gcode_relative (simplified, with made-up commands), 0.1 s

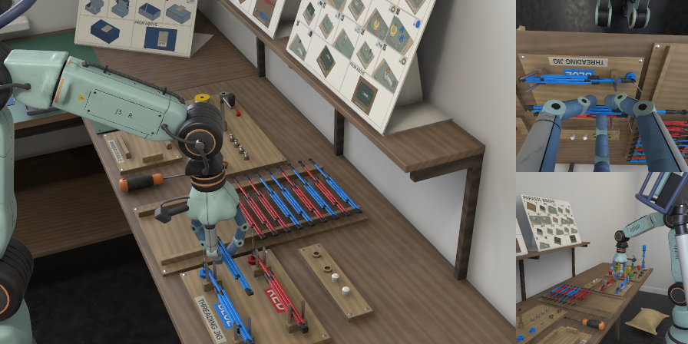R 373 -99 105, 6 0 -100, 46 89 3, 18, tips 0 -17 145, 13 5 145, -18 10 146. Base. Camera 73 -1149 952, 29 80 -53, 93 -36 -4

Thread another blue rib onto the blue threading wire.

G91 G1 X-3.9 Y-14.5 Z-3.5 A0.0 B-0.2 C-0.3 S3.7
